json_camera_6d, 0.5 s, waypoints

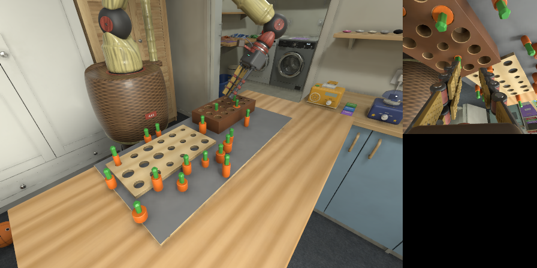R 120 -171 741, -53 79 32, 26 50 -82, 29. Camera 419, -2 -83 -55
{"arm": {"position": [0.120, -0.171, 0.741], "rotation": [0.807, 0.356, 0.472, 0.259, 0.505, -0.823], "gripper": 0.029}}

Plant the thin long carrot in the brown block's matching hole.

{"arm": {"position": [0.159, -0.160, 0.726], "rotation": [0.931, 0.361, -0.060, -0.260, 0.536, -0.803], "gripper": 0.029}}
